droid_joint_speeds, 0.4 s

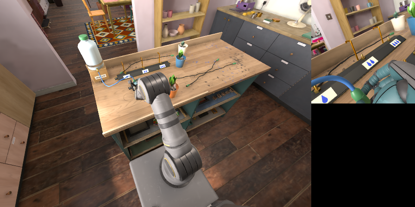R joints -3 44 -3 102 24 -37 62, 671 -12 47, 82 39 -43, 43 -90 0, 3, tips 13 28 90, 15 49 92, 5 38 53. Torso joints 526. Base. Head -25 52. Camera 8 127 632, 56 -26 -79, -42 -91 0

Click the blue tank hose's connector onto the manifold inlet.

[0.02, 0.07, 0.01, -0.01, -0.05, -0.06, 0.04, 1.00, 0.004, 0.012, -0.006, 0.003, -0.012, -0.009, 0.000, 0.000, 0.000, 0.000, 0.000, 0.000, 0.000, 0.00, 0.00]
